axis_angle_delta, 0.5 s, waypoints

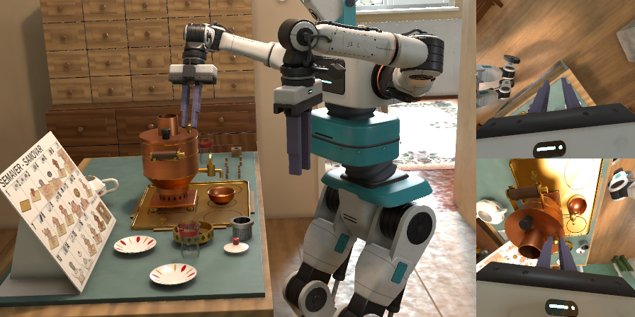R 479 -170 255, 29 28 -91, -70 72 0, 17. L 530 433 286, 0 0 -100, 87 50 0, 31. Base. Camera 1266 1472 675, -48 -83 -28, -86 51 -4

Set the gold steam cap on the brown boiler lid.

right position: 0.0 0.0 -0.7; rotation: -0.31 0.95 0.06 0.4; gripper: 3.2
base: 0.0 0.0 0.0
